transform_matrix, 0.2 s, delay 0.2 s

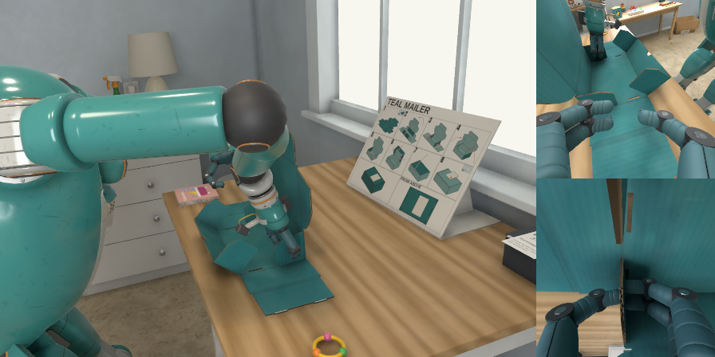R 500 -127 25, 34 1 -94, -4 100 0, 0, tips 0 -10 127, 12 5 129, -12 5 130. L 453 176 95, -14 -81 -57, -94 30 -19, 29, tips 0 24 130, 12 -23 130, -12 -22 130. Base. Camera 179 -933 524, 31 89 -34, 93 -35 -7
right matrix: -0.938 -0.041 0.344 0.500 -0.039 0.999 0.011 -0.127 -0.344 -0.003 -0.939 0.025; gripper: 0.000; thumb: 0.000 -0.010 0.127; index: 0.012 0.005 0.129; middle: -0.012 0.005 0.130
left matrix: -0.320 -0.937 -0.142 0.453 -0.508 0.296 -0.809 0.176 0.800 -0.187 -0.570 0.095; gripper: 0.029; thumb: 0.000 0.024 0.130; index: 0.012 -0.023 0.130; middle: -0.012 -0.022 0.130
base: 0.000 0.000 0.000

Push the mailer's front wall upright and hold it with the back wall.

right matrix: -0.941 -0.040 0.335 0.500 -0.040 0.999 0.007 -0.128 -0.335 -0.007 -0.942 0.018; thumb: 0.000 0.000 0.122; index: 0.012 -0.004 0.125; middle: -0.012 -0.006 0.124
left matrix: -0.028 -0.999 0.020 0.457 -0.388 -0.008 -0.922 0.196 0.921 -0.033 -0.387 0.072; index: 0.012 -0.022 0.131; middle: -0.012 -0.022 0.131
